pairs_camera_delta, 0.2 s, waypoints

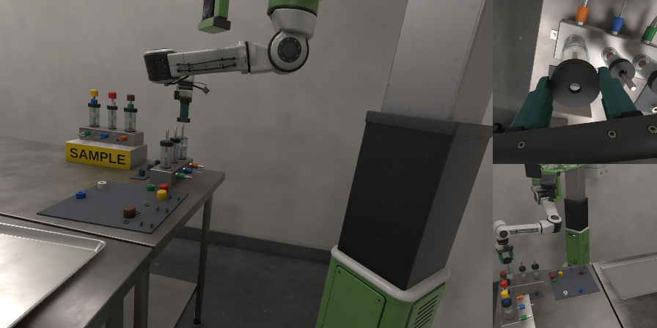R -276 -201 1184, -12 96 24, 30 27 -91, 56. Base. Camera 373, 12 -96 -24

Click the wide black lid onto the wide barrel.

position x=-1 y=+7 z=+1 grip=-13 | base forward=+0 left=+0 turn_left=+0.0
